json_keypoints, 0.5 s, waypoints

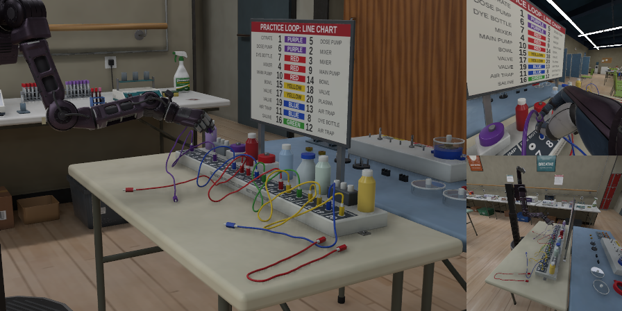R 411 -570 164, 66 -30 -68, -12 -95 30, 0, tips 10 30 104, 15 48 105, 5 37 53, -9 36 47, -18 35 43. Base. Camera -1234 -1617 526, 84 49 -22, 50 -86 0
{"arm": {"points": [330.9, -533.5, 246.1, 411.9, -560.5, 161.2, 409.4, -579.5, 167.2], "thumb": [10.4, 30.2, 104.0], "index": [15.0, 48.3, 105.0], "middle": [5.5, 37.4, 52.7], "ring": [-8.5, 35.8, 46.7], "little": [-18.3, 35.0, 42.9]}, "base": [0.0, 0.0, 0.000]}

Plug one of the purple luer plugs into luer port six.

{"arm": {"points": [377.2, -538.8, 179.8, 452.8, -562.0, 89.0, 444.7, -580.5, 89.3], "thumb": [17.4, 48.2, 97.0], "index": [16.5, 31.8, 97.7], "middle": [5.4, 36.9, 53.4], "ring": [-9.0, 35.3, 47.0], "little": [-17.9, 35.0, 42.9]}}
